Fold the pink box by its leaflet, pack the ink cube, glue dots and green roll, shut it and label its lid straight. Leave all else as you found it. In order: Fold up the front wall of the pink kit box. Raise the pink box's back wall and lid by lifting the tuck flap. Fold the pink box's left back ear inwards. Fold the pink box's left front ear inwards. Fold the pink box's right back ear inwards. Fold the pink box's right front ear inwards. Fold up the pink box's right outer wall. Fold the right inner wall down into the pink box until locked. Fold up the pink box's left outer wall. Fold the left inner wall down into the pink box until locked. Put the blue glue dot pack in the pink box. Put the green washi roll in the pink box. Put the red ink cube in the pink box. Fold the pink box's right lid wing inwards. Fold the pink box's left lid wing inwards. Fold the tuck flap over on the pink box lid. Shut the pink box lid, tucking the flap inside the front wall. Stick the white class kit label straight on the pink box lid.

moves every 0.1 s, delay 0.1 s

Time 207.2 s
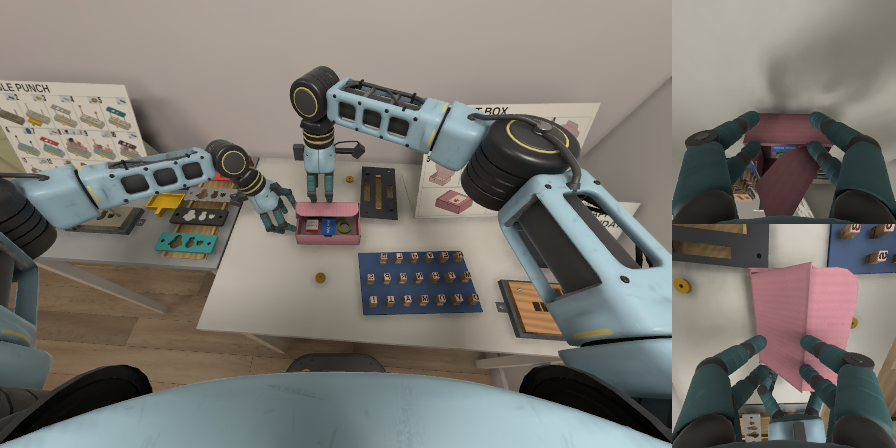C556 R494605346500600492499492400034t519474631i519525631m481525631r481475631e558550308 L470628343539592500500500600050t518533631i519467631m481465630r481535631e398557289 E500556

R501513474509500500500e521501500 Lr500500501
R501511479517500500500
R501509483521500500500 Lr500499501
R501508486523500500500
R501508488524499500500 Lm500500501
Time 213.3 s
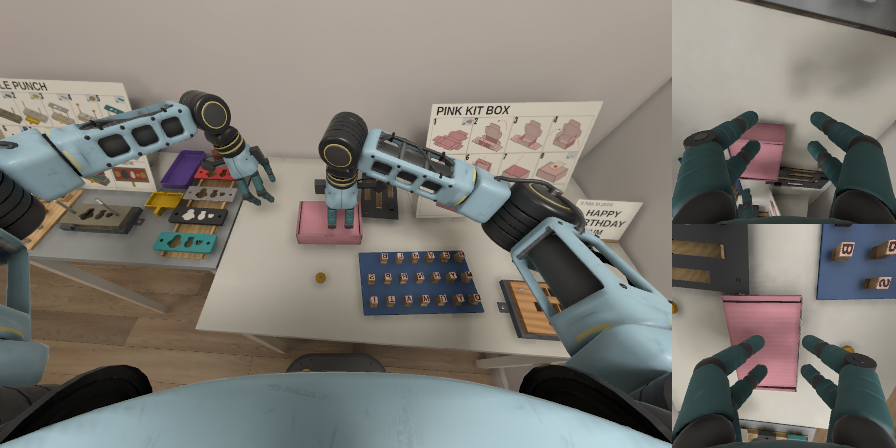C556 R508612335498600510501510400038t519472631i519527631m481527631r481473631e576572302 L454613355524597503488500599053t518535631i519465631m481465631r481535631e400549291 E500556

R582494497519496502500 L467499496500488501500
R582495497519496501500 L471500496500490501500
R582496497519496501500 L481500497
R582496498520497501500 L492500498500497500500
R582496498520497501500 L498499498
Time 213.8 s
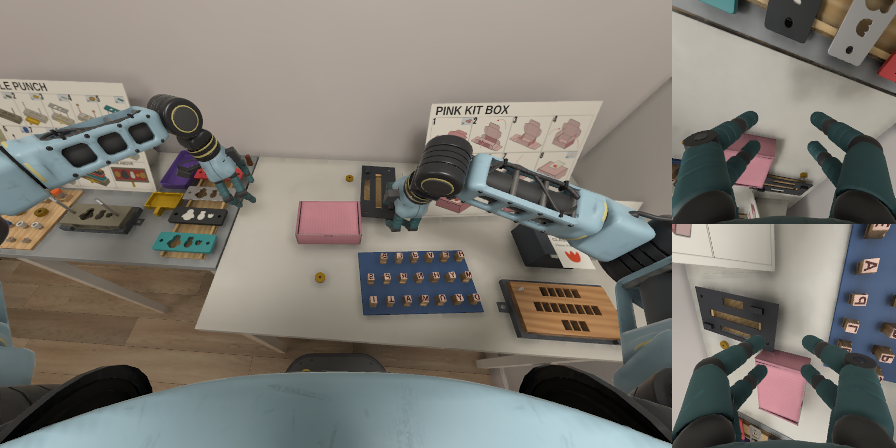C556 R542610335494593537505538408038t519473631i519527631m481527631r481473631e610569284 L442613354523597506474500597053t518535631i519465631m481465631r481535631e393549284 E500556

R582496498519497501500
R582496498519496501500
R581495498520496501500
R581495498520496501500
R581495498520497502500
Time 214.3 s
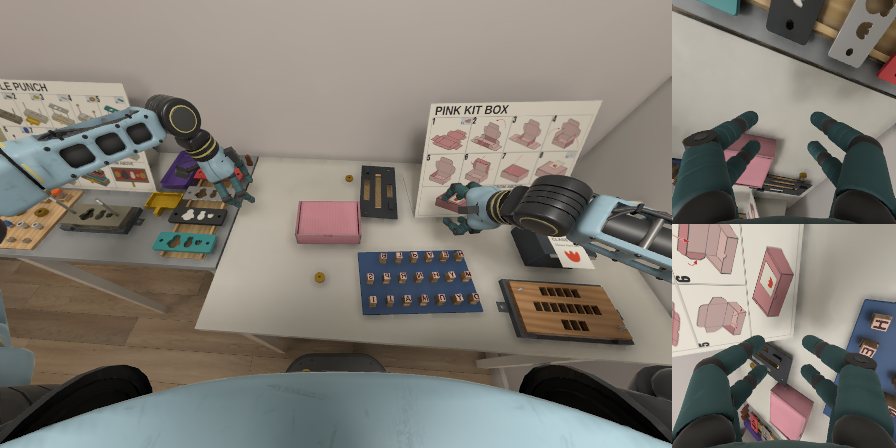C556 R576608336489578562509563423038t519473631i519527631m481527631r481473631e630553248 L442613354523597506474500596053t518535631i519465631m481465631r481535631e392549284 E500556

R582495498520497502500 L500500500
R581495498520497502500
R581495499520497502500
R571496499518497502500
R546496499512498501500
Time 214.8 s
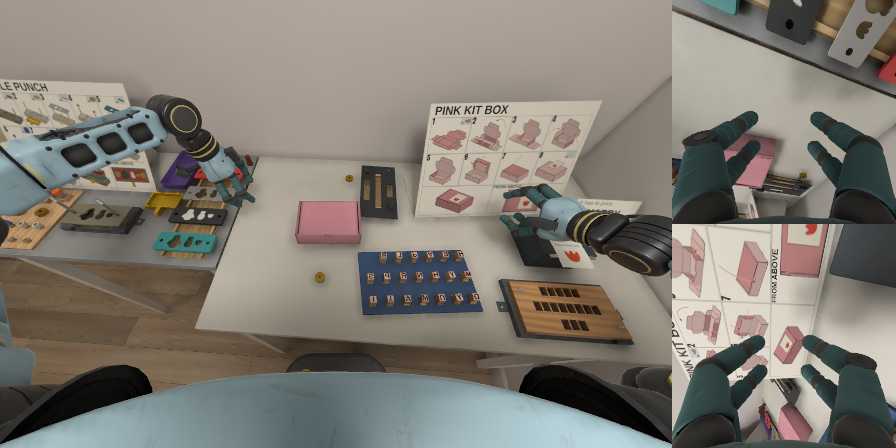C556 R610606336484557581510582444038t519473631i519527631m481527631r481473631e628535228 L442613355523597506474500596053t518535631i519465631m481465631r481535631e392549285 E500556

R521497499
hold
hold
hold
R499499499
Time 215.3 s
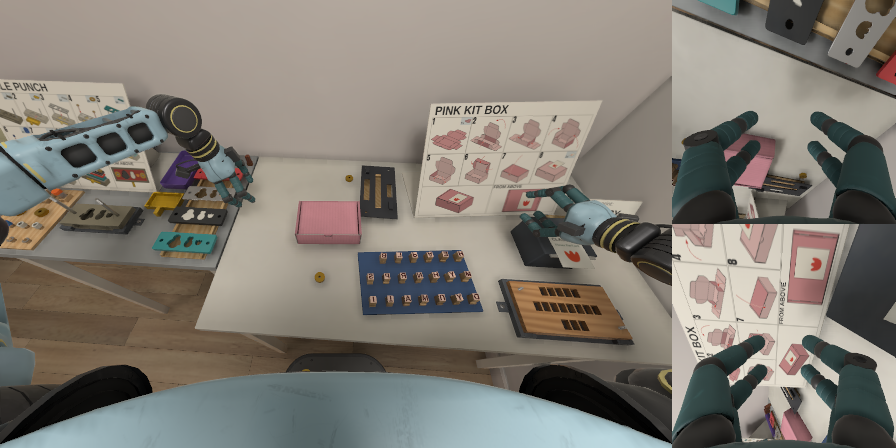C556 R619605336482550584510586451038t519473631i519527631m481527631r481473631e627532228 L442613355523597506474500596053t518535631i519465631m481465631r481535631e392549285 E500556

hold
hold
R498499498
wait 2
R499499499
hold
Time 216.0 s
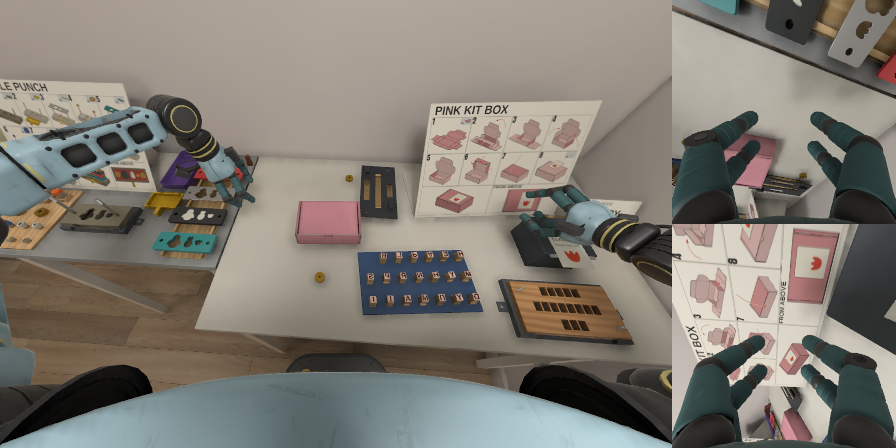C556 R618605336482550584510586451038t519473631i519527631m481527631r481473631e627533227 L442613355523597506474500596053t518535631i519465631m481465631r481535631e392549285 E500556

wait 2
B498502492
B494506477
B489511458
B485515444
B483517437
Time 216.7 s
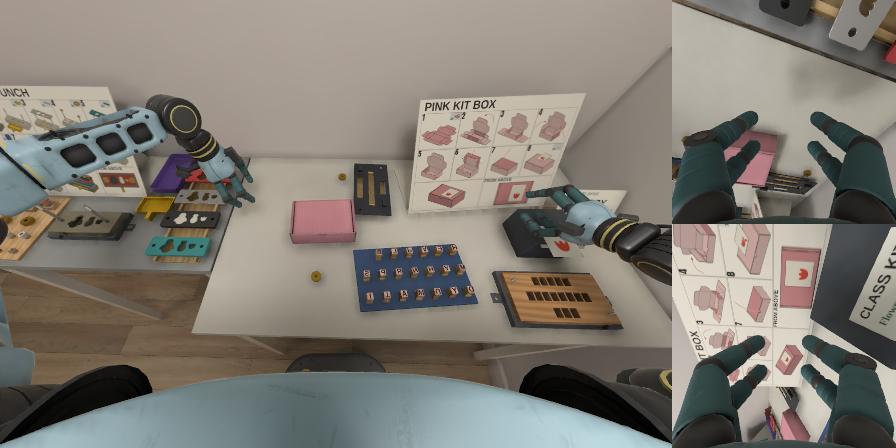C556 R618605336482551584510586450038t519473631i519527631m481527631r481473631e626532226 L442613354523597506474500596053t518535631i519465631m481465631r481535631e392549283 E500556

B483517438
B486515445
B489512458
B494506477
hold
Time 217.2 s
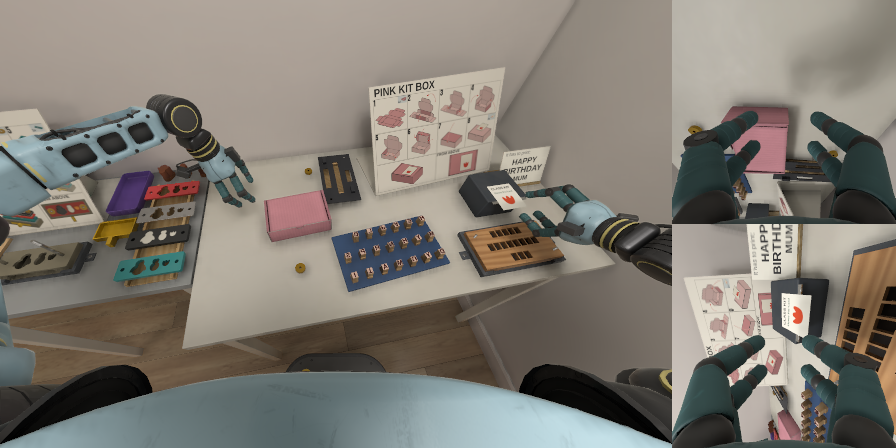C556 R618605336482550585510586451038t519473631i519527631m481527631r481473631e627533228 L442613355523597506474500596053t518535631i519465631m481465631r481535631e393549285 E500556

hold
hold
hold
hold
hold
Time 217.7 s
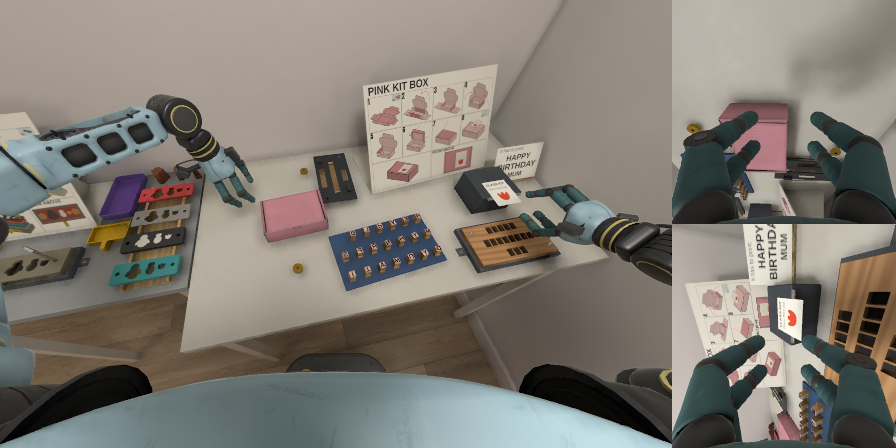C556 R618605336482551584510586450038t519473631i519527631m481527631r481473631e627532227 L442613355523597506474500596053t518535631i519465631m481465631r481535631e392549284 E500556

hold
hold
R501510509t500502500i500499500m500498500r500502500
R502520517t500508498i500489497m500488497r500512497
R504529523500499500500t500504500i500496500m500496500r500505500
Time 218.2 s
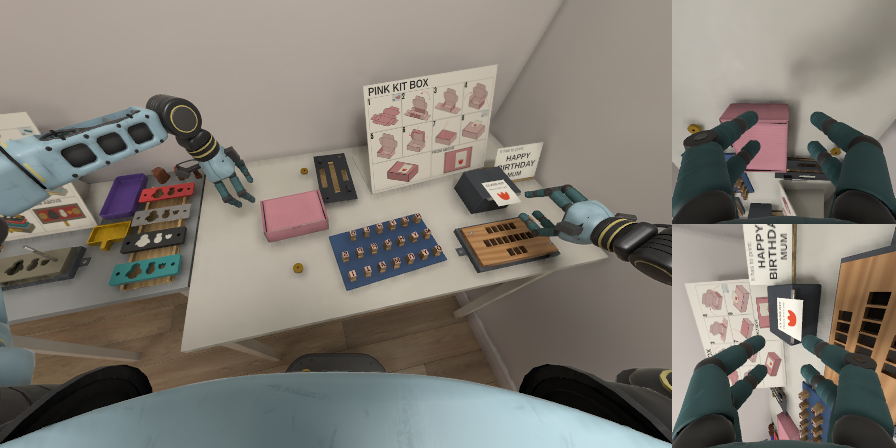C556 R618607338482550584510586451037t519474631i519526631m481526631r481474631e627533228 L442613355523597506474500596053t518535631i519465631m481465631r481535631e392549285 E500556

R506531524t500510497i500485496m500485496r500515495
R506529523t500499501i500502501m500502501r500499501
R504524521r500497501
R501518519i500506502
R499511517
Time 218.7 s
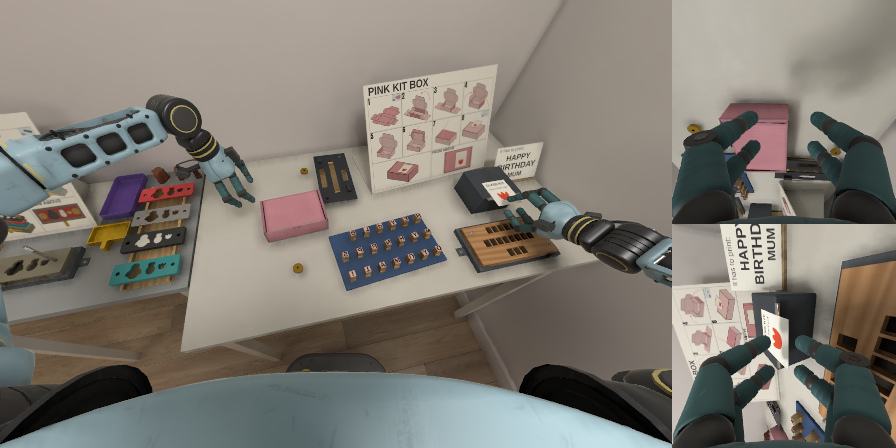C556 R620619347481551584510586450026t519478631i519521630m481520630r481480630e630545238 L442613355523597506474500596053t518535631i519465631m481465631r481535631e392549284 E500556

R498506511
hold
R499499501
hold
hold
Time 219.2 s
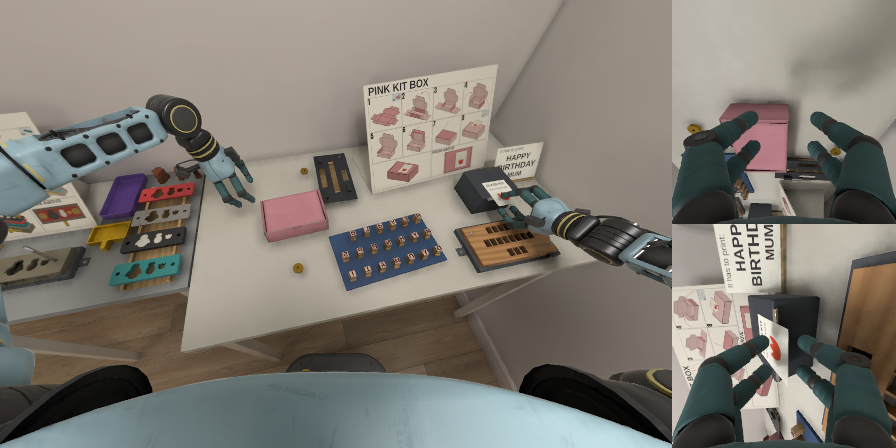C556 R620621352481551584510586450029t519477631i519522631m481522631r481478631e630550242 L442613355523597506474500596053t518535631i519465631m481465631r481535631e392549284 E500556

hold
Rt500505500i500496500m500496500r500504500
hold
Rt500505500r500504500
Rt500505500i500496500m500496500r500504500
Rt500505500i500496500m500496500r500504500
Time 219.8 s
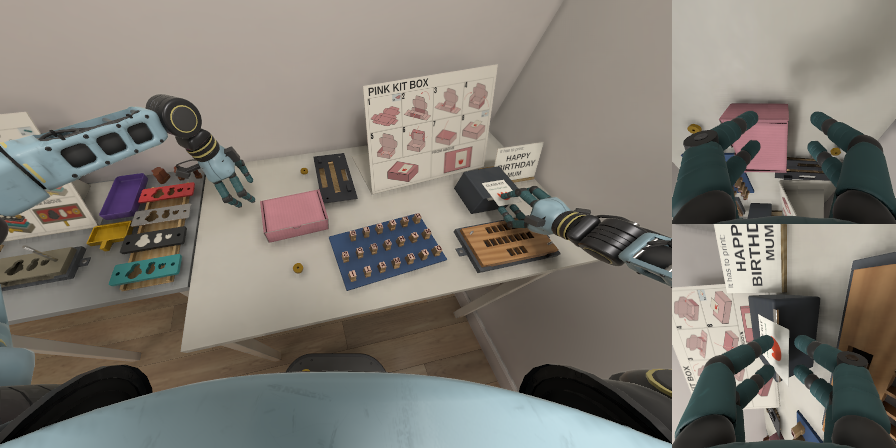C556 R620621352481551584510586450020t519482631i519519631m481519631r481482631e630550242 L442613355523597506474500596053t518535631i519465631m481465631r481535631e392549284 E500556

Rt500505500r500504500
Rt500505500i500496500m500496500r500504500
Rt500505500i500496500m500496500r500504500
Rt500505500i500496500r500504500
Rt500505500i500496500m500496500r500504500
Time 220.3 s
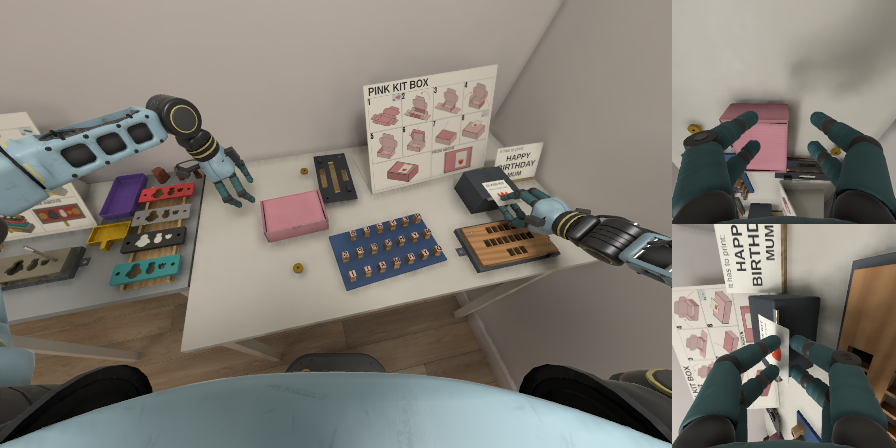C556 R620621352481551584510586450007t519490631i519513631m481513631r481487631e630550242 L442613355523597506474500596053t518535631i519465631m481465631r481535631e392549284 E500556

Rt500505500i500496501m500496501r500504501
Ri500496501r500504501
Rt500500499i500501500m500496500r500505500
R499500499t500502499i500498499m500498499r500502499
Rt500513494i500482491m500483491r500517491
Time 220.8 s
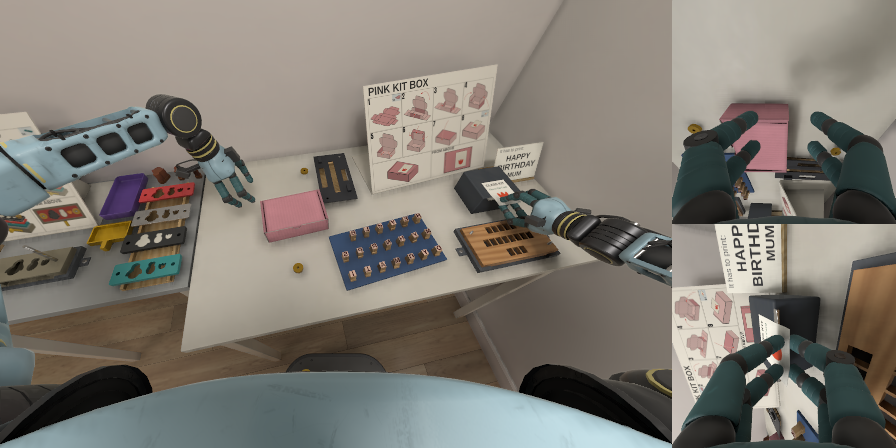C556 R620621352481550584510586451002t519493631i519511632m481510632r481492632e630550242 L442613355523597506474500596053t518535631i519465631m481465631r481535631e392549285 E500556

Rt500523486i500468479m500469479r500530479
Rt500529480i500461469m500461469r500538469
Ri500463471m500463471
Ri500464472m500464471r500535471
Rt500527482
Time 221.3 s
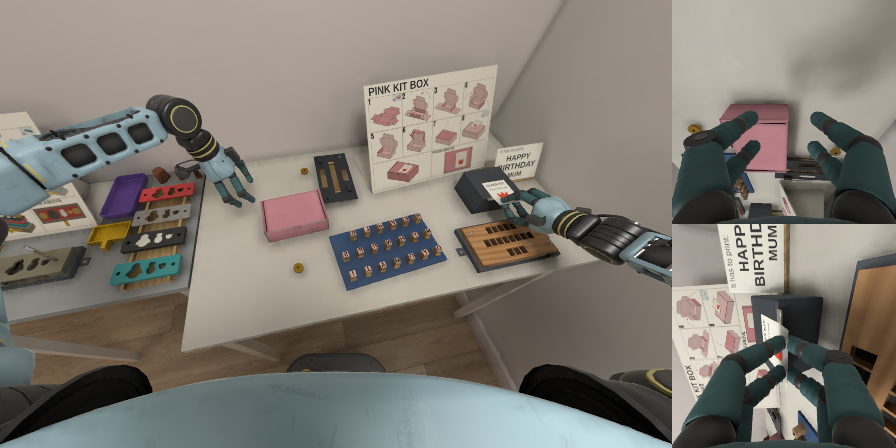C556 R620620352481550585511587451000t519496630i519506630m481506630r481496629e630550242 L442613355523597506474500596053t518535631i519465631m481465631r481535631e393549285 E500556

R500501496
R500497494
R501491490
R502485485
R503478479
R503472477
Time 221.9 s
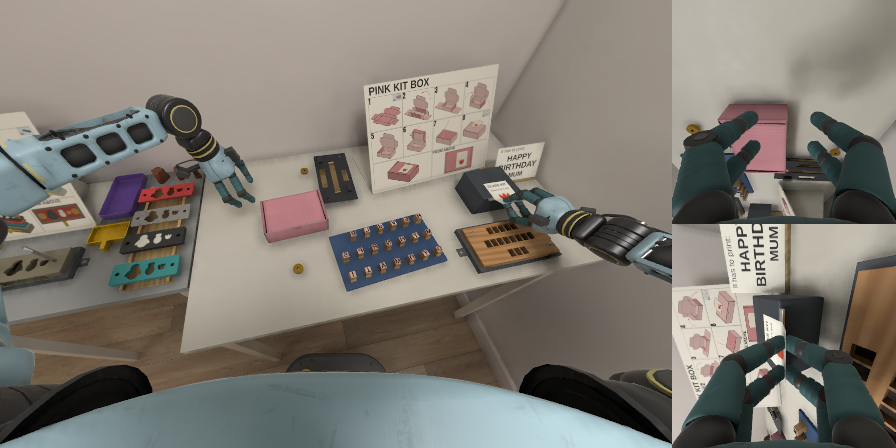C556 R621618350481551584510586451000t519496630i519506629m481505629r481495630e630547239 L442613354523597506474500596053t518535631i519465631m481465631r481535631e392549283 E500556

R500468475
R496464472
R479468475499499500500
R455479485
R432492495498498500500
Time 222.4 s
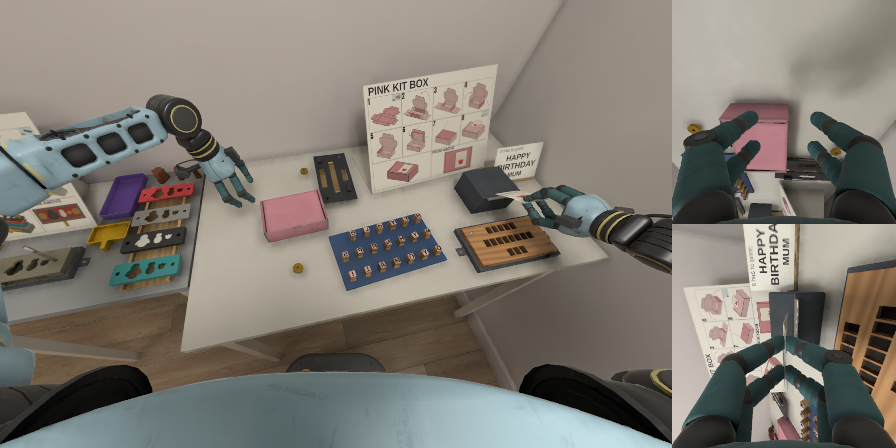C556 R620605340482551584510586450000t519496630i519506629m481505629r481495630e627533230 L442613355523597506474500596053t518535631i519465631m481465631r481535631e392549284 E500556

R419500503498498500500
R415502505498498499500
R415502506498498499500
R415500506
R416501505498499500500
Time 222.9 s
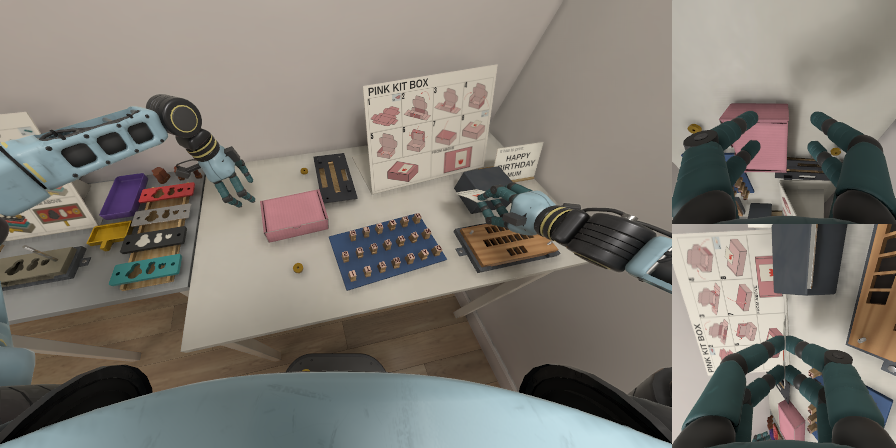C556 R588604340481553582512584448000t519496630i519506629m481505629r481495630e629546231 L442613355523597506474500596053t518535631i519465631m481465631r481535631e392549285 E500556

R416501505498499500500
R417502505498499500500e487527575
R417502505498499499500e479526580
R417501505498498499500
R416502504
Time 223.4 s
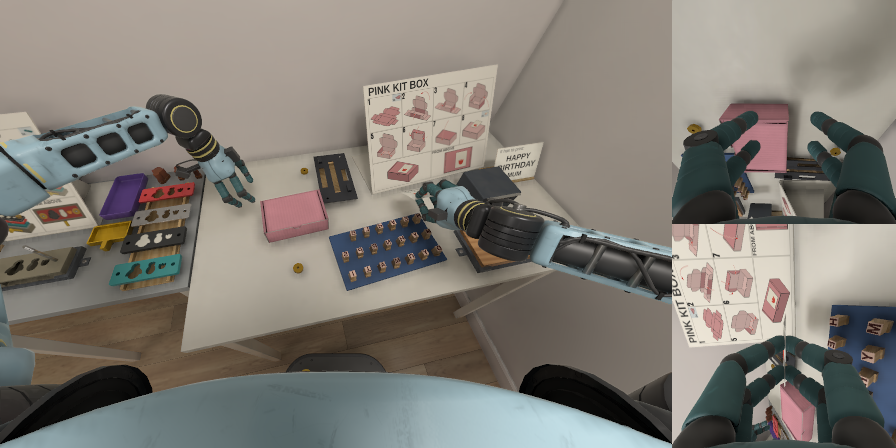C556 R553605343480556580513583446000t519496630i519506629m481505629r481495630e627557258 L442613355523597506474500596053t518535631i519465631m481465631r481535631e392549284 E500556

R416501504498499500500
R416502504498499500500
R416502504497499500500
R416502504498498499500
R416501504498498499500
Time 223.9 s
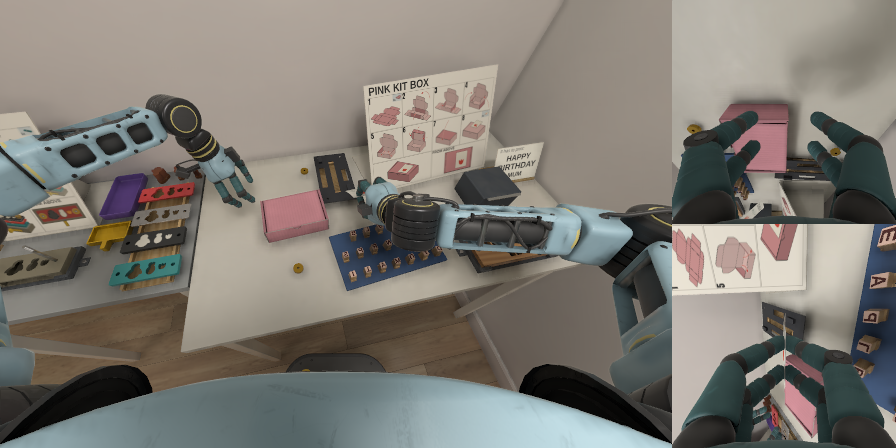C556 R518606345479559578515581443000t519496630i519506629m481505629r481495630e604568290 L442613354523597506474500596053t518535631i519465631m481465631r481535631e392549284 E500556

R416501504498498500500e420506533
R416501504498498500500
R432501503
R458500501499499500500
hold
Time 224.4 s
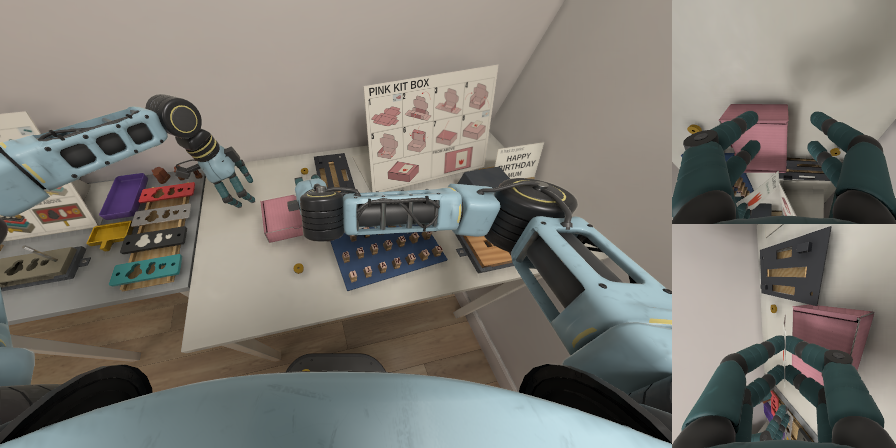C556 R483607348479562576517579441000t519496630i519506629m481505629r481495630e571571303 L442613354523597506474500596053t518535631i519465631m481465631r481535631e393549284 E500556

hold
hold
hold
hold
hold
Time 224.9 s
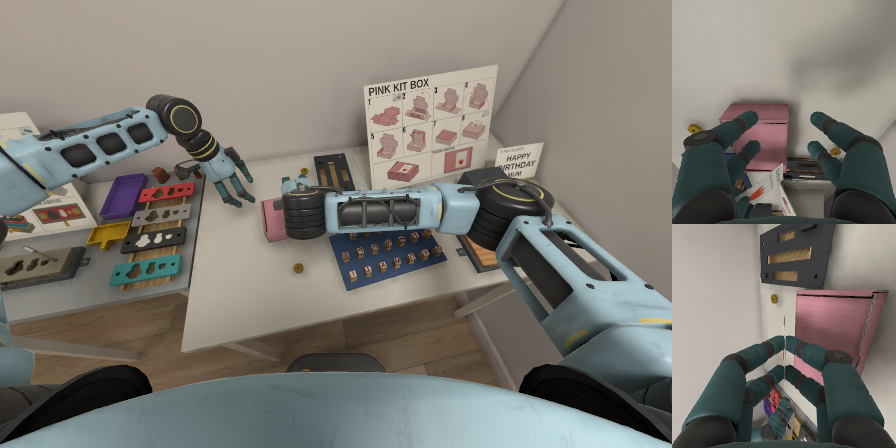C556 R478607348478562575517578440000t519496630i519506629m481505629r481495630e567571304 L442613354523597506474500596053t518535631i519465631m481465631r481535631e393549284 E500556

R502500499
R503500500
hold
hold
hold
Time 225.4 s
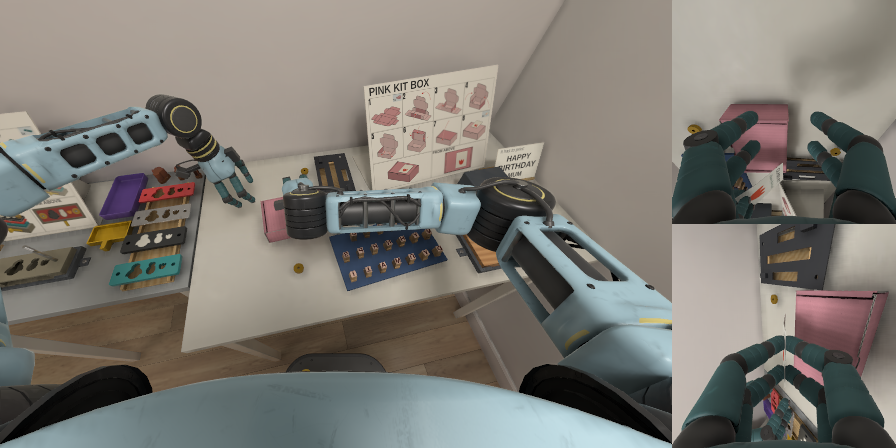C556 R479608348478562575517578440000t519496630i519506629m481505629r481495630e567571304 L442613354523597506474500596053t518535631i519465631m481465631r481535631e393549284 E500556

R501507498 L499499500t500506500i500494500m500494500r500506500
R502514498 L500499503500500501500t500511500i500489500m500489500r500511500
R502518498 L512500513499500505500
R502516499 L528501523497500510500
R501514498499500500500 L541502531496499514500
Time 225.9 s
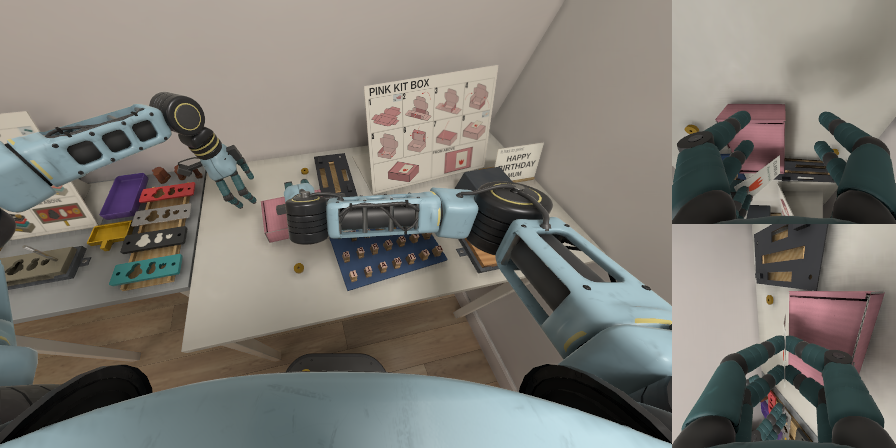C556 R479612348479562575517578440000t519496630i519506629m481505629r481495630e568573303 L444614357521598505474500596072t518545631i519456631m481456631r481544631e395549286 E500556

R502512498497500500500 L546502533496499516500
R502511496495500499500 L547503529497499514500
R502510495493500498500 L546505524499500511500
R501509494493499498500 L544507516500500507500
R501508495493499498500 L541510510e548505513
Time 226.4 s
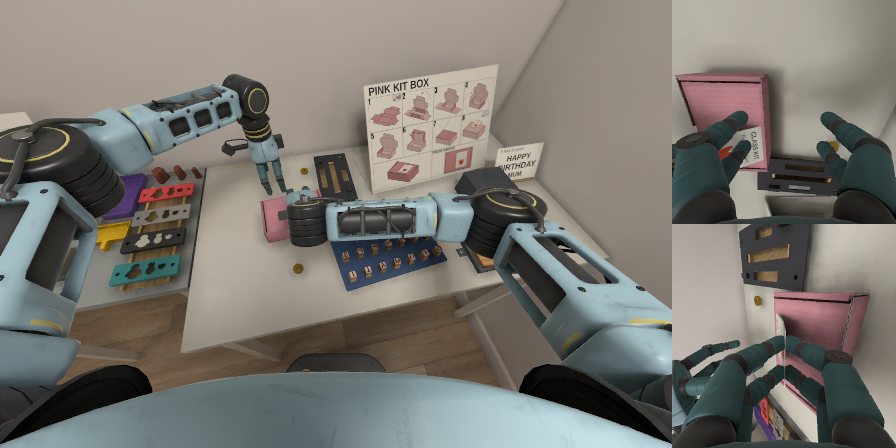C556 R479617347480567572518574436000t519496630i519506629m481505629r481495630e567574302 L461615369502600499473501596075t518546631i519455631m481454631r481546631e420550302 E500556

R501506496495500499500 L532513503
L523516498
L513516496
L506516495
L503515496
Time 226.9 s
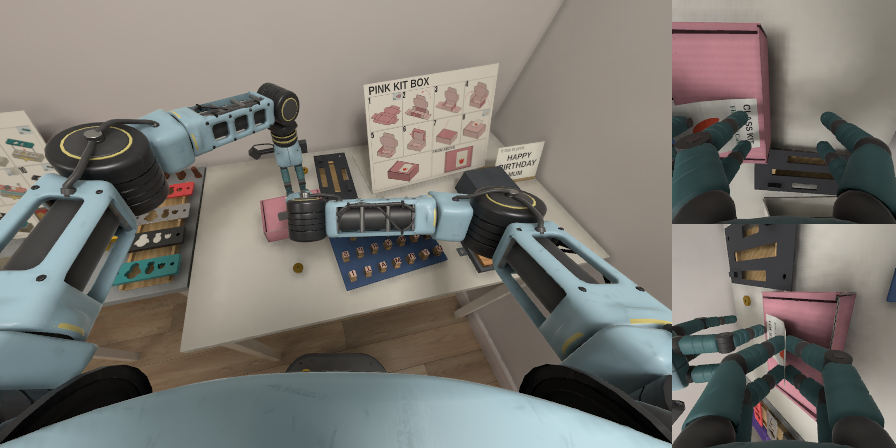C556 R479619346480571568519571432000t519496630i519506629m481505629r481495630e566574302 L472621371500600500473500596075t518546631i519455631m481454631r481546631e433551306 E500556

L501512497
L501508498
hold
hold
L500504499
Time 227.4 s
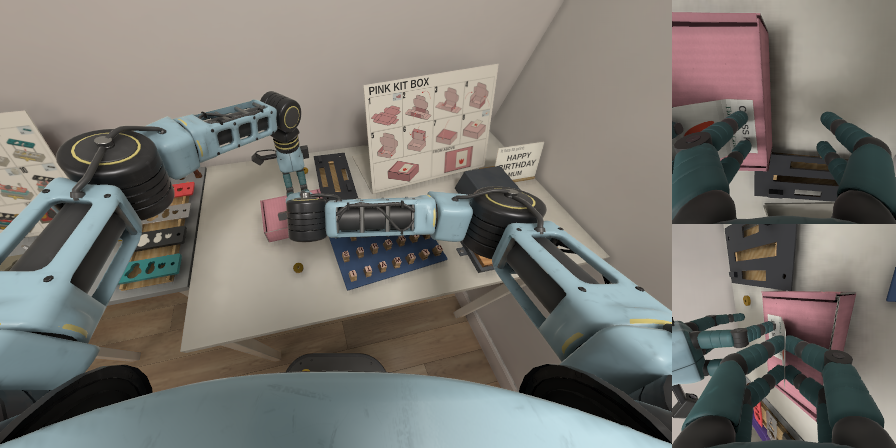C556 R480619346480571568519571432000t519496630i519506629m481505629r481495630e566575303 L473624370500600499473501596075t518546631i519455631m481455631r481546631e434554306 E500556

hold
Rt500527481i500466473m500465472
Rt500515492i500481489m500480489r500520488
Rt500500501i500500501m500499500r500499500
Rt500498500i500502500m500502500r500498500
Rt500496500i500504500m500504500r500496500 Li500499501
